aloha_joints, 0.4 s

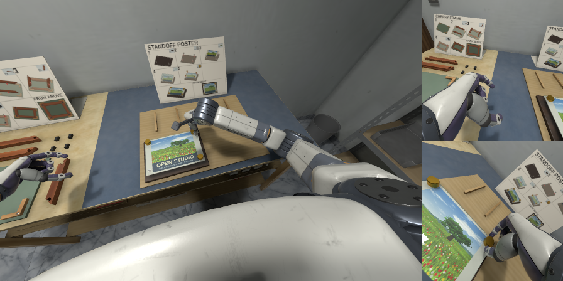R joints 44 26 -57 110 26 -84 46, 533 -43 67, 0 0 -100, 96 28 0, 14, tips 15 25 125, 15 64 126, 6 45 69, -10 42 62, -21 41 56. L joints 29 111 -63 125 9 -5 136, 428 401 150, 28 -58 -77, -90 -44 0, 38, tips 11 -9 124, 21 -88 125, 5 -36 72, -9 -34 63, -20 -35 59. Torso joints 705. Base. Head -15 56. Camera 119 -19 584, 54 -14 -83, -26 -97 0
[0.502, 1.938, -1.100, 2.190, 0.159, -0.088, 2.375, 0.39, 0.011, -0.009, 0.124, 0.021, -0.088, 0.125, 0.005, -0.036, 0.072, -0.009, -0.034, 0.063, -0.020, -0.035, 0.059, 0.766, 0.450, -0.991, 1.920, 0.451, -1.463, 0.799, 0.15, 0.015, 0.025, 0.125, 0.015, 0.064, 0.126, 0.006, 0.045, 0.069, -0.010, 0.042, 0.062, -0.021, 0.041, 0.056, 0.705, 0.000, 0.000, 0.000, -0.262, 0.979]

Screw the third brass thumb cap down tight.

[0.503, 1.938, -1.101, 2.191, 0.159, -0.088, 2.375, 0.39, 0.011, -0.009, 0.124, 0.022, -0.087, 0.125, 0.005, -0.036, 0.072, -0.009, -0.034, 0.064, -0.020, -0.035, 0.059, 0.767, 0.449, -0.991, 1.920, 0.450, -1.465, 0.801, 0.13, 0.001, 0.028, 0.125, 0.029, 0.062, 0.126, 0.006, 0.045, 0.068, -0.010, 0.041, 0.062, -0.021, 0.041, 0.055, 0.705, 0.000, 0.000, 0.000, -0.263, 0.979]
